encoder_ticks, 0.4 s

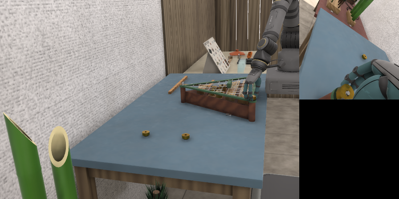R joints -77 23 -6 118 -63 8 78, 217 432 104, -1 0 -100, 56 83 -1, 20, tips 13 23 104, 21 55 105, 4 56 106. Torso joints 582. Base. Camera 142 1722 491, 36 -89 -28, -93 -36 -8
1167,2304,1978,3396,1327,2140,2933,20,13,23,104,21,55,105,4,56,106,582,0,0,2048

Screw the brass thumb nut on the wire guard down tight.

1004,2356,1890,3323,1441,2379,3174,5,16,52,93,18,41,101,4,39,99,583,0,0,2048
